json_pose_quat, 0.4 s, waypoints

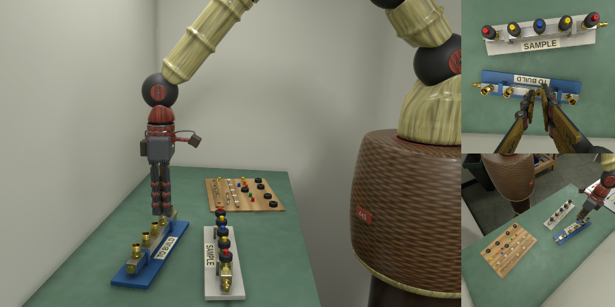R 683 -124 976, -1 0 -100, 26 97 0, 13. Base. Camera 771 769 1333, -27 -93 -24, -96 27 3
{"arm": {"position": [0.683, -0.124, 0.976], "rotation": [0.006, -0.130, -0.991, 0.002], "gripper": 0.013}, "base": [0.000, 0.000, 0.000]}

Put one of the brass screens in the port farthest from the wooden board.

{"arm": {"position": [0.742, -0.057, 0.970], "rotation": [0.003, -0.130, -0.992, -0.002], "gripper": 0.011}}
